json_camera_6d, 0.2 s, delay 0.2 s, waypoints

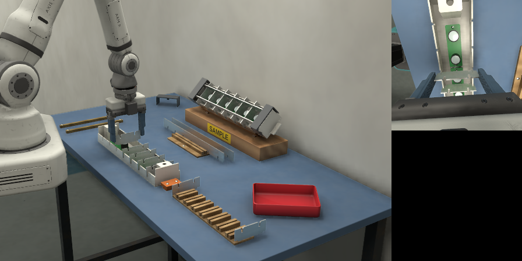R -208 12 1656, 0 93 37, 84 -20 51, 86. Base. Camera 670, 0 -93 -36
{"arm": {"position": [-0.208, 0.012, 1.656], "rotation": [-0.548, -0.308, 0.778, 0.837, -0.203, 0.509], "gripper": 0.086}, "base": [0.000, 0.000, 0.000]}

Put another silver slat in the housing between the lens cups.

{"arm": {"position": [-0.208, 0.027, 1.662], "rotation": [-0.558, -0.305, 0.772, 0.830, -0.206, 0.519], "gripper": 0.076}, "base": [0.001, 0.000, 0.000]}
